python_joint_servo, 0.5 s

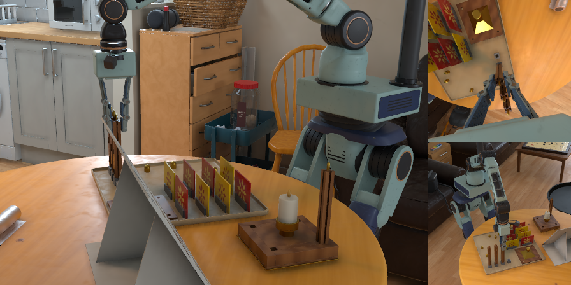R joints 18 54 -7 63 6 63 -93, 621 -237 169, 0 0 -100, 93 -38 0, 23. Torso joints 382. Base. Camera 1332 952 535, -63 -72 -29, -76 65 2
arm.servo_j([0.317, 0.946, -0.123, 1.108, 0.111, 1.097, -1.625])
arm.gripper.move(0.023)
torso.move(0.382)
base.move(0.000, 0.000, 0.000)

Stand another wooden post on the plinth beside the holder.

arm.servo_j([0.316, 0.936, -0.123, 1.108, 0.110, 1.107, -1.625])
arm.gripper.move(0.000)
